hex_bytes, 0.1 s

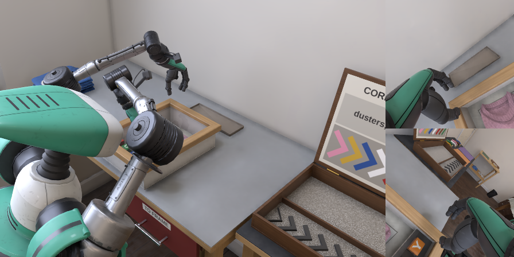R -107 713 964, -1 100 1, 81 1 -58, 47, tips 15 16 124, 24 77 125, 6 78 125, -10 40 67, -21 39 60. L -50 719 1320, -5 100 -5, -70 -7 -71, 47, tips 15 -16 124, 24 -78 126, 7 -78 125, -10 -40 66, -22 -39 59. Base. Camera 873, 1 56 83, 100 -2 0

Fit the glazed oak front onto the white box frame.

8018617C57EB7FC7668308008008008008008008008008008008008008008008007B483F7A081C80280182A800800800800800800800800800800800800800800800800800800
